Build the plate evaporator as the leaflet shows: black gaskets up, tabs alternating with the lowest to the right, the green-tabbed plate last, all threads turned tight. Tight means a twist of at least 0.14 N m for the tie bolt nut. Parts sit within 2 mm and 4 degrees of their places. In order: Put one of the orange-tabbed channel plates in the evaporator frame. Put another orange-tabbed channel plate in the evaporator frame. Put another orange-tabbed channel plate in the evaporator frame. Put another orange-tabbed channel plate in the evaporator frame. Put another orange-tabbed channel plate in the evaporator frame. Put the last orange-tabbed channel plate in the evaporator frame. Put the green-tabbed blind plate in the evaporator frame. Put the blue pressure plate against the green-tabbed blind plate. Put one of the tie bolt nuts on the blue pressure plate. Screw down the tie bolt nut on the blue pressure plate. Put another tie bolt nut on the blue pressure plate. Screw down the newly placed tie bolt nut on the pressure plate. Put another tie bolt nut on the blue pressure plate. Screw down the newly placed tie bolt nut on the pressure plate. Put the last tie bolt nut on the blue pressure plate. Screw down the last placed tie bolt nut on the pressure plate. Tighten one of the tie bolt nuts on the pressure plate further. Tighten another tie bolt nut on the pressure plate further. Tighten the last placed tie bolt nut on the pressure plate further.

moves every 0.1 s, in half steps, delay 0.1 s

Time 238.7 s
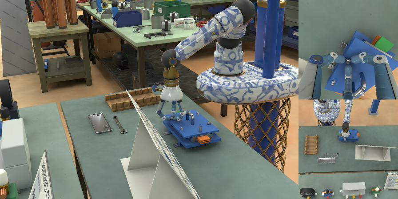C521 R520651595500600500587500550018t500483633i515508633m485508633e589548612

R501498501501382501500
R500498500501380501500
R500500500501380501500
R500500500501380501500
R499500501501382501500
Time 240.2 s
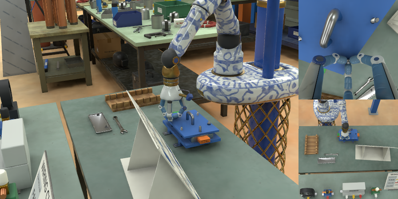C521 R520651595500600499405500469009t500488633i511506634m489506634e569532629

hold
Rt500504499i495497497m506497497
hold
R500502500501526499500t500504498i494497497m506497497
R500502500500572497500t500505498i493496496m507496496
R500502500499608499500t500505497i493496495m507496495e532514472
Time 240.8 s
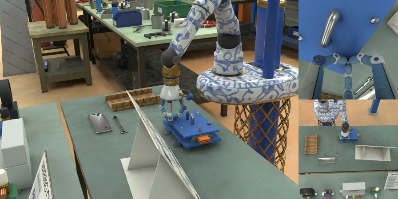C521 R520651595500600500403500475008t500488633i510506633m490506633e569533629

R500502500499618499500t500506496i492495494m508495494
R500502500499620499500i491495494m509495494
R500502500499622499500t500507496i491494493m510494493
R500502500500622500500t500507495i490494492
R501502499500620500500t500508495i489494492m511494492
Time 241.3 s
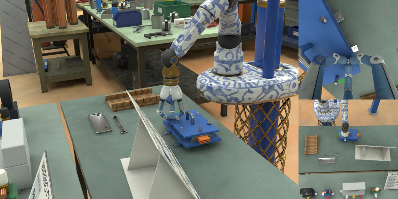C521 R520651595500600499437501577007t500488633i510506633m490506633e578537621

R501502499499620499500
R501502499499620499500t500509494i488493491m512493491e533530471
R503502500499620499500i487492490m513492490
R503502500499620499500
R503502500499620499500t500510493i486492489m514492489
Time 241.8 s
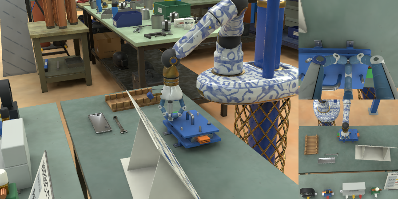C521 R520651595500600500539500592007t500488633i510506633m490506633e586544615

R501504499499622499500t500511492i485491488m515492488
R501504499499622499500m515491487
R503502500500620497500t500512491i484491486m516491486e525540477
R503504500500620497500
R503504500499620499500t500513490i483490485m517490484
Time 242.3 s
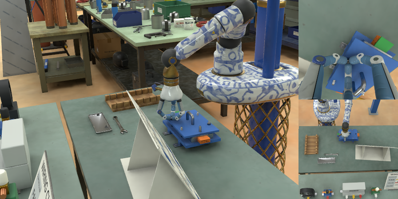C521 R520651595500600500600500508007t500488633i510506633m490506633e592553609

R503504500499622499500
R503504500499622499500t500514490i482489484m519490483
R503502500500622497500e516534485
R503504500500620497500t500515489i481489483m520489482
R503504500499620499500t500515488i480488482m520488481
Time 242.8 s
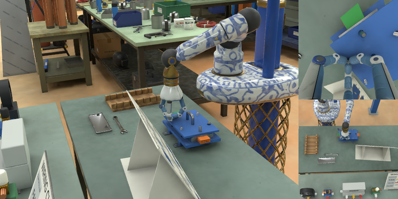C521 R520651595500600500562500421007t500488633i510506633m490506633e595558607

R503504500499620499500t500516488i480488481m521488480
R503504500499596499500t500508494i489493491m512493491
R504502499499550499500t500500501i499500500m501500500e507516496
Rt500499500i501500500m499500500
Rt500498500i502501500m499501500
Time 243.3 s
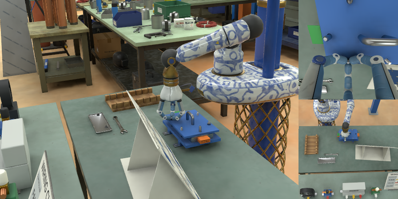C521 R520651595500600500480500402007t500488633i510506633m490506633e597564605

R503504500t500497500i503502500m498501500
Rt500496500i503502500m498502500
Rt500496500i504502500m496503500
Rm496503500
Ri502501500
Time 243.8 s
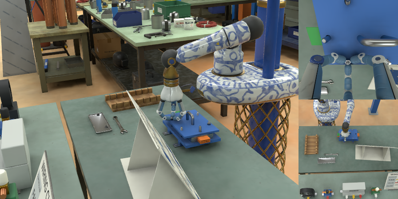C521 R520652595501600500480500402016t500484633i514508633m486508633e597564605

Rm499501500
R500498500500474500500m501500500
R500498500501428501500
R499498501501394501500
R500500500501382501500e491476508
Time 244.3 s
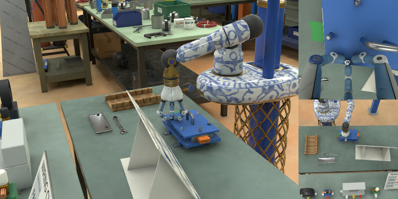C521 R520651595500600500513500401019t500483633i515509633m485509633e596561606

R500500500501380501500
R503500500501382501500
R501498501501382501500e491474511
R499498501501380501500
R500500500501380501500
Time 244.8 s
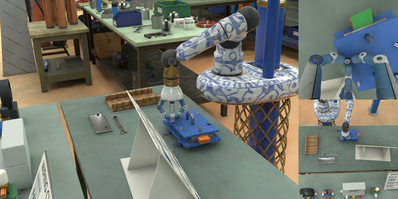C521 R520651595500600500594500466019t500483633i515509633m485509633e593554609

R500500500501382501500
R499498501501380501500
R500498500501380501500e483472517
R500498500501380501500
R500500500501380501500
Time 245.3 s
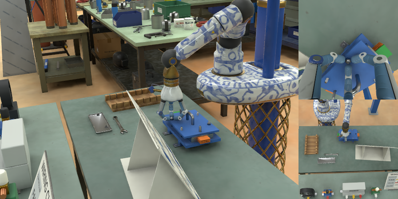C521 R520651595500600501574500568019t500483633i515509633m485509633e587546613

R500500503501380501500
R501500501500380503500
R500498500501382501500e477476522
R500498500501382501500
R499500501501382501500
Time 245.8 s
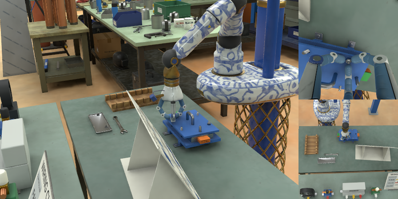C521 R520651595499600500474500597018t500483633i515509633m486509633e581539619

R499498501501380501500
R500498500501380501500
R500500500501380501500
R500500500503382500500e471488522
R499498501503382500500
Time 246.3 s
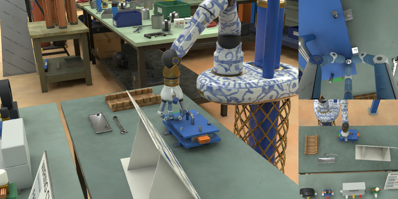C521 R520651595499600500402499521018t500483633i515509633m486509633e572534626

R500500500500408500500
R500500500500454500500
hold
hold
hold
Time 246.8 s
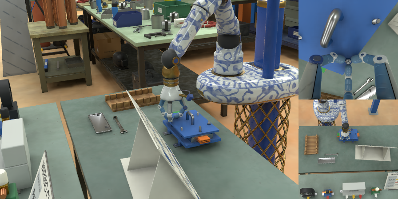C521 R520652595500600500405500468018t500483633i515509633m486509633e569533628

hold
R500502500
R500504500
R499506501
R499506501
R500506500
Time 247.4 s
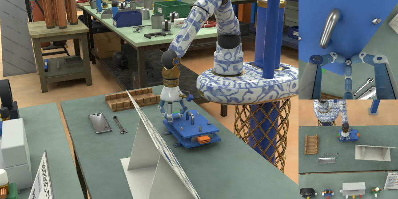C521 R520652595500600500405500469018t500483632i515509633m486509632e569533628

R500500500
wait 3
Rm499500500
hold
hold
Rt500505500i496497500m504497500
Rm504498500
Ri496497500m504498500
Rt500499500i495498500m504498500
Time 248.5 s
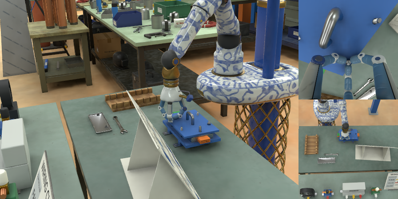C521 R520652595500600500405500469011t500487632i512507633m488507632e569533628

Rt500501499i497499498m503498498
Rt500508495i490494492m510494492
Rt500514490i483491484m516491485
Rt500515489i481489482m518490483
hold
Rt500514490i482489484m518489484
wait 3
R500498500499542499500
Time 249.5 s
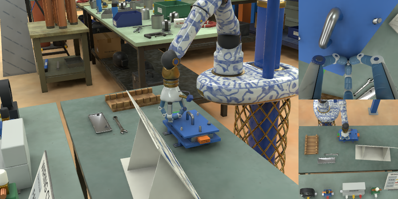C521 R520652595500600500405500469008t500488632i510506632m490506632e569533628

R500498500499584499500
R500500500499604499500
R500500500500604500500
R503500500500604500500
R503500500500606500500
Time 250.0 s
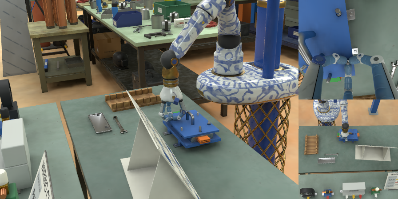C521 R520652595500600500415500552008t500488632i510506632m490506632e575536623

R500500500499604499500
R501500499499602499500
R501500499500604500500e533522474
R501500499500604500500
R501500499500604500500
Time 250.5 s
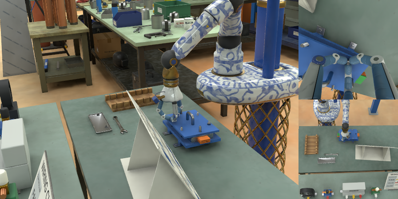C521 R520652595500600500494500600008t500488632i510506632m490506632e582541617

R503500500497604500500
R503500500497604500500
R501500499499604499500e526530478
R501500499500604497500
R503502500500604500500
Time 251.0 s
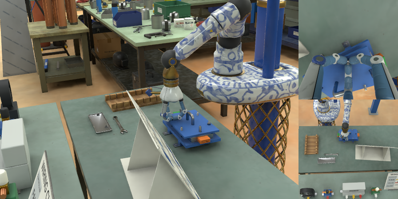C521 R520652595500600500578500563008t500488632i510506632m490506632e588548612

R503502500500604500500
R503502500500604500500
R501502499499606499500
R503502500499606499500e516532485
R503502500500604497500
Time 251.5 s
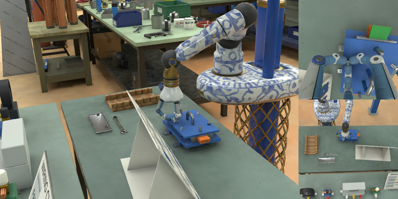C521 R520652595500600500596500472008t500488632i510505632m490506632e593555608

R503502500500604497500
R503502500499604499500
R503502500499604499500
R503502500499604499500e512528489
R503502500499602499500
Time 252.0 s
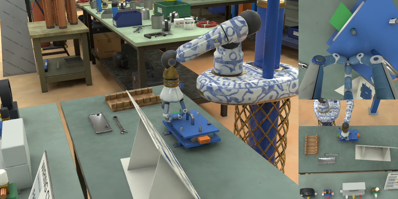C521 R520652595500600500533500406008t500488632i510505633m490506633e595561606

R503502500500586500500
R503502500500566500500
R503502500499558499500
R504502502499552499500
R504502502500532500500
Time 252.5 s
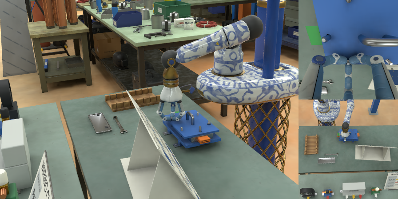C521 R520652595500600500476500403008t500488632i511505633m490507633e596564605

Rt500514488m518487482
hold
R503502500501502499500
hold
hold
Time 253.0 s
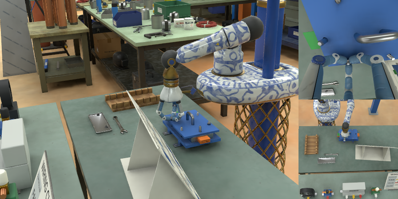C521 R520652595500600500466500406009t500488633i511504633m490507633e597565604

R500500500
Rt500515488m517486482
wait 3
Ri480492483m517485482
hold
hold
Rt500514489i481492484m517487483
Rt500507495i490496493m508492493
Rt500499500i499500500m501500500
Ri501500500m499500500
Rt500498500i502501500m498501500
Rt500498500i502502500m497501500
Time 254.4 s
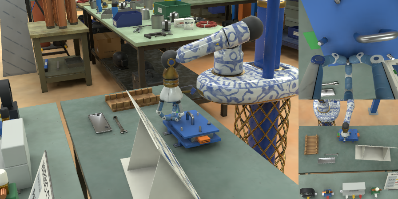C521 R520652595500600500466500406010t500486633i512504633m490507633e597565604

Rt500496500i503502500m497502500
Rt500496500m497502500
Rt500498500i502502500m498501500
hold
Rt500501500i500502500m499499500
R500492500
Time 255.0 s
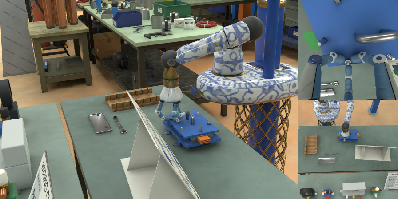C521 R520652595500600500466500406019t500482633i515507633m486509633e597565604

R503480500
R504470502
R503468503
R501476501
hold
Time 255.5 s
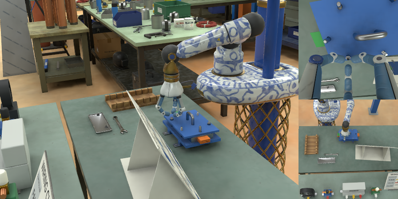C521 R520646595500600500466500406018t500483633i515508633m485508633e598561606

hold
hold
R496480501500496500500
R487462504500490500500
R463472510500470500500
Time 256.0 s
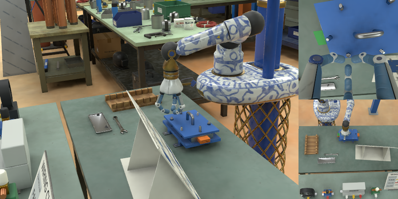C521 R519642595500600500469500405018t500483633i515508633m485508633e597559607

R435492518500448500500
R413508525500430500500
R403516529501420501500e406512506
R397520529501416501500
R397524529501414501500
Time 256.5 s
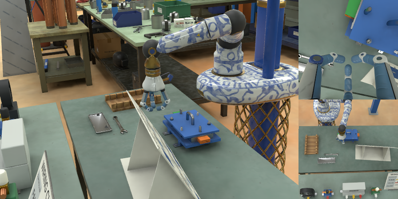C521 R497643601501600501531501405018t500483633i515508633m485508633e575560608

R397522529499416501500
R399520530499416501500
R399522530500416503500
R397524529500416503500
R399522527499416501500
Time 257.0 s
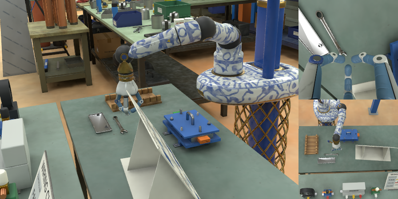C521 R471649609501600501589500454018t500483633i515508633m485508633e548567618

R405520528499420501500
R417522524497430503500
R435526518500446503500
R460532510500466503500
R482534504499484501500
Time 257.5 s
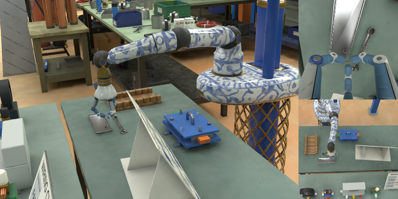C521 R451656614501600501600499508018t500483633i515508633m485508633e529579632

R494522500
hold
hold
R501500499
R501502499499498501500
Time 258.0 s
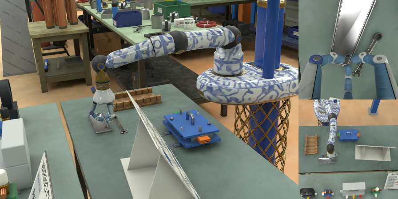C521 R451659614500600501600500510018t500483633i515508633m485508633e528581632

R499504499500492500500
R499508499500486500500
R500512500500482500500
R500512500500480500500
R500510500500482500500
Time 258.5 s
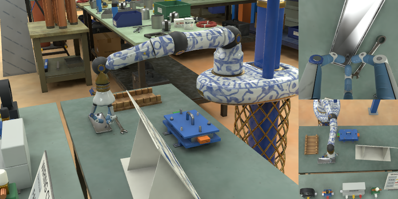C521 R451661614500600500598500521018t500483633i515508633m485508633e528582632

R499510499500484500500
R500510500500490500500
R500508500
R500508500
R500508500
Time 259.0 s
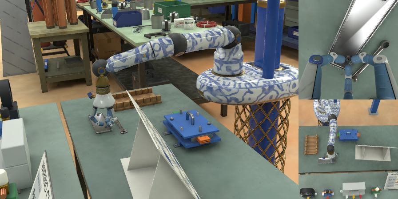C521 R450664614500600500595499530018t500483633i515508633m485508633e527584633

R500508500
R500506500
R500506500
R500508500
R500508500
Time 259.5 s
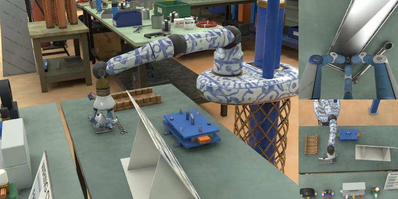C521 R450665614500600500595500530018t500483633i515508633m485508633e527585633

R500498500
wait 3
R500500500
hold
Rt500502500i498499500m502499500
Rt500505500i495497500m505498500
Rt500505500
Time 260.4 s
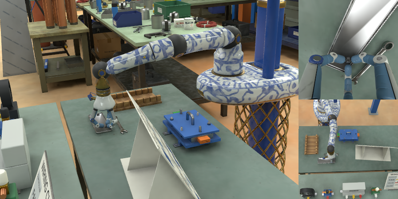C521 R450665614500600500595500530018t500483633i515508633m485508633e527585633

Rt500505500i495497500m505497500
Rt500505500i495497500m505497500
Rt500499500i499500500m502498500
Rt500502498i497498497m503498497
Rt500503496i495497495m505497495
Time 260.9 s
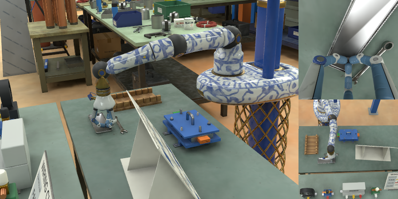C521 R450665614500600500595500530007t500488634i510506634m490506634e527585633

hold
Rt500504497i494497496
Rm505497496
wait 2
R500498500
R500496500500498500500
R500494500
R501492501
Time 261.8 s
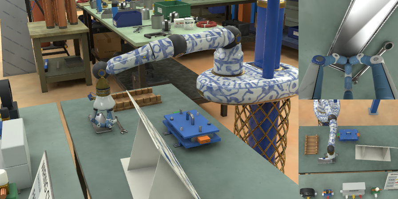C521 R450665613500600500595500531007t500488633i510506633m490506633e527584633

R501486501499500501500
R500476500
R504462499500496500500
R513450499501488501500
R534454498501466501500
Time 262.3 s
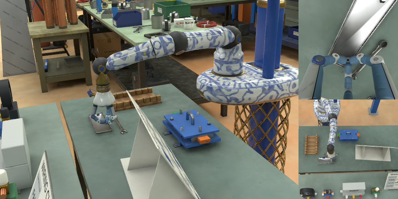C521 R451660613500600500595500532007t500488633i510506633m490506633e528581632

R560466496503440500500
R578472492503422500500
R585472491503414500500
R586472492503412500500
R588472494504412499500
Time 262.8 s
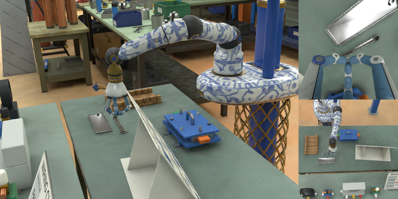C521 R466651612499600499565501576007t500488633i510506633m490506633e544562623

R589472492504412499500
R591472491503410497500
R588474491501410499500i495496496
R588478491503412500500
R589482492503412500500
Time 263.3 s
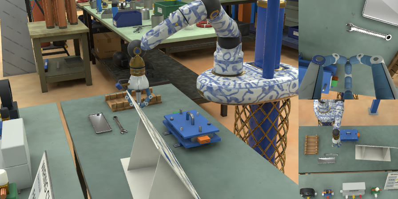C521 R492643610499600499482501598007t500488633i510505633m490506633e564539625

R591486491504410499500
R591492491504410499500
R591496491501412499500
R591498491501412499500
R591500491501412499500
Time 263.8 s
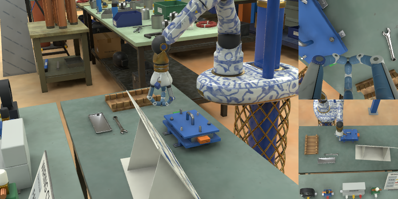C521 R516641608500600499416500554007t500488633i510505633m490506633e575526634

R592500489503412500500
R592500489503414500500
R588500491501418499500
R581500492501424499500
R561504494501442499500
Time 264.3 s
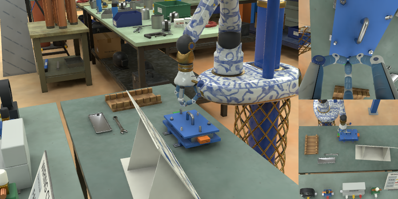C521 R540641606500600500402500478007t500488633i510505633m490506633e583518643

R543510495501460499500
R524518496500476500500
R510522499499490499500
R503516500
hold
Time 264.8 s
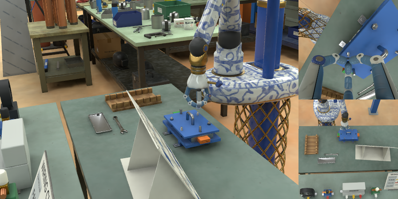C521 R548645605500600500412500453007t500488633i510505633m490506633e583519642

R500500500500500500500
hold
hold
R499504499
R499508499
R499510499
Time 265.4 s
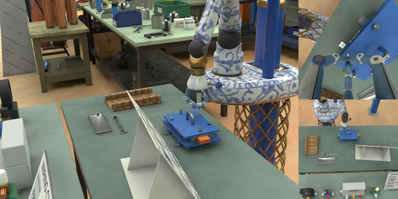C521 R548646605500600500412500453007t500488633i510505633m490506633e582519641

R500510500
R500510500
R500510500
R500508500
R500508500e504506490
